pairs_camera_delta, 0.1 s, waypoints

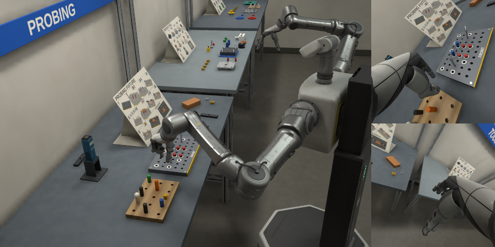R 483 -438 2186, 5 87 48, -81 -24 53, 104, tips 9 -10 133, 25 112 135, 7 113 135, -11 113 131. L -87 139 1556, 5 87 49, 63 36 -69, 15, tips 15 -29 134, 17 -73 136, 7 -47 80, -11 -43 71. Base. Camera 1000, -5 -87 -48

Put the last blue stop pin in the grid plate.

R: position x=+0 y=+0 z=+0 rotation rx=+0.1 ry=+0.0 rz=+0.0 | L: position x=-5 y=+45 z=-60 rotation rx=-0.5 ry=+0.1 rz=+0.1 grip=-1 thumb thumb_x=+0 thumb_y=+0 thumb_z=+0 index index_x=+0 index_y=+0 index_z=+0 middle middle_x=+0 middle_y=+1 middle_z=-1 ring ring_x=+0 ring_y=+0 ring_z=+0 | base forward=-1 left=+0 turn_left=+0.0
